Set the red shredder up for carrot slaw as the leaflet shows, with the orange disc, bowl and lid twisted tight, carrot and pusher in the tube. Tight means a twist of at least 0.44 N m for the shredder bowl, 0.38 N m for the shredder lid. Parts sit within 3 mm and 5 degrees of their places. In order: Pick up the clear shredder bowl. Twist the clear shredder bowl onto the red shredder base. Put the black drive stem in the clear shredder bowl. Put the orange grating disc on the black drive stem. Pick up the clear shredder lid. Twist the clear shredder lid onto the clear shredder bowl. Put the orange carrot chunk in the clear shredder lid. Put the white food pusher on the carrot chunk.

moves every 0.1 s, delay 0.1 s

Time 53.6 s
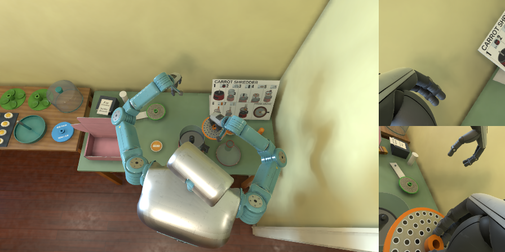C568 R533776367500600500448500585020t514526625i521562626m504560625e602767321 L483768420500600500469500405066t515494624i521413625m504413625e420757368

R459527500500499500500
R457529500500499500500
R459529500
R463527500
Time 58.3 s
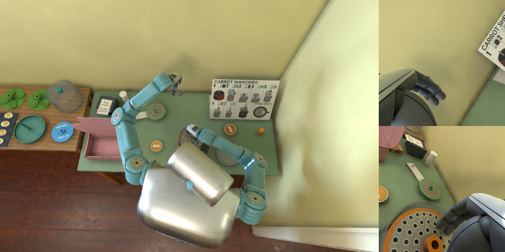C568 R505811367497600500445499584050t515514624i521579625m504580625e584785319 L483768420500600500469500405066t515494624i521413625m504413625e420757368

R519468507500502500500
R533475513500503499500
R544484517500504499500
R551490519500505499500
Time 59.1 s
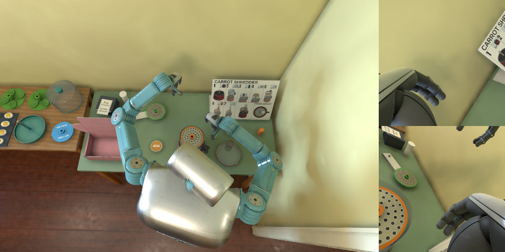C568 R534796378499600500453499588050t515514624i521579625m504580625e601775317 L483768420500600500469500405066t515494624i521413625m504413625e420757368

R551495519500504499500
R548495517500504499500
R543495516500504500500
R536496514500503500500
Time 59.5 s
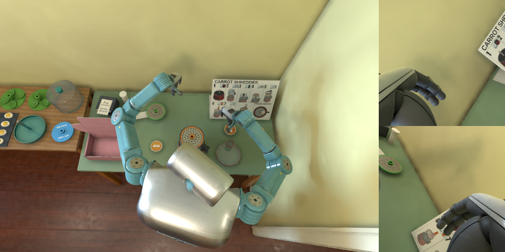C568 R555794386500600500458500591050t515514624i521579625m504580625e609771312 L483768420500600500469500405066t515494624i521413625m504413625e420757368

R530497512500502499500
R524498509500502499500
R519498507 L501501499
R511499504 L509506494
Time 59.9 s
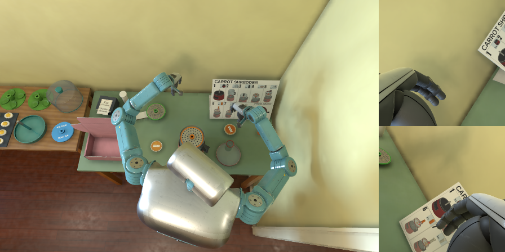C568 R568792391500600500461500592050t515514624i521579625m504580625e613768310 L483768420500600500469500405066t515494624i521413625m504413625e420757368

R504500502501501500500 L518513488500501500500
R500500500 L527519483500502500500
L533523479500502500500
L538527476500502500500
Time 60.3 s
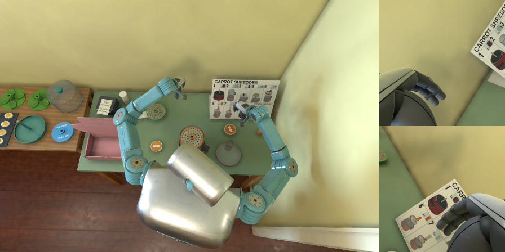C568 R571792392500600501462499593050t515514624i521579625m504580625e613768310 L490772416500600500468500405066t515494624i521413625m504413625e423760369

L540528475500502500500
L541529474500502500500
L542529473500502500500
L541530473500502500500
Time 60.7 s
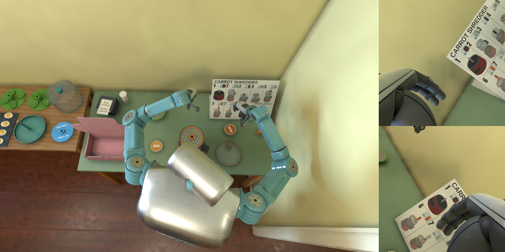C568 R571792392500600501462499593050t515514624i521579625m504580625e613768310 L506784405500600500465500406066t515494624i521413625m504413625e433767369

L541529474500502500500
L541529474500503499500e529514495
L541529474
L541529474500502500500
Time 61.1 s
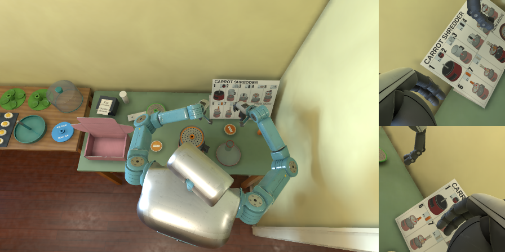C568 R571792392500600501462499593050t515514624i521579625m504580625e613768310 L523796394500600500462500407066t515494624i521413625m504413625e446774367

L541529474500502500500
L541529474500502500500
L541529473500503499500
L541529474500503499500
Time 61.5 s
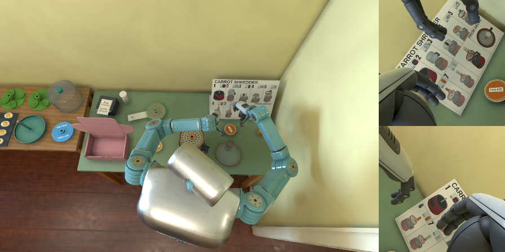C568 R571792392500600501462499593050t515514624i521579625m504580625e613768310 L540808383499600500460500408066t515494624i521413625m504413625e460780362

L539530475e532507483
L537530476500502500500e530500487
L533530479e526492494
L526527484500502499500e521488498
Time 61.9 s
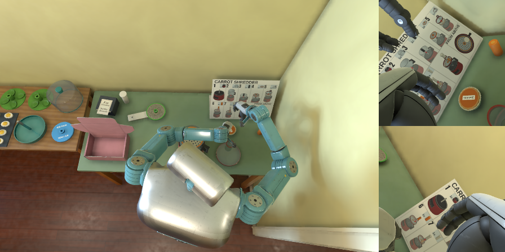C568 R571792392500600501462499593050t515514624i521579625m504580625e613768310 L557821373499600500457500410066t515494624i521413625m504413625e474783355

L519524488e516489499
L512521492500501499500e511495497
L508519495500501500500
L504511498
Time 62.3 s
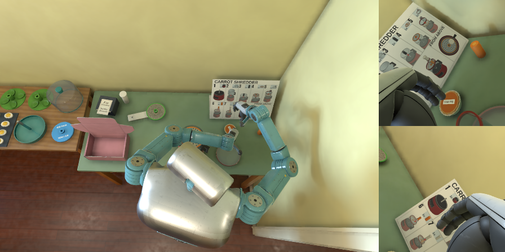C568 R571792392500600501462499593050t515514624i521579625m504580625e613768310 L566831367500600500455500411066t515494624i521413625m504413625e481779354

hold
hold
hold
L499509499500499500500
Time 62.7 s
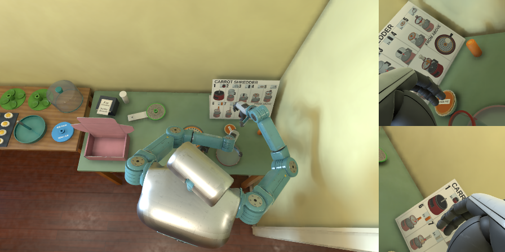C568 R571792392500600501462499593050t515514624i521579625m504580625e613768310 L567834366500600500455500411066t515494624i521413625m504413625e482780353

L499518498500498500500
L499524498
L500524500
L500523500
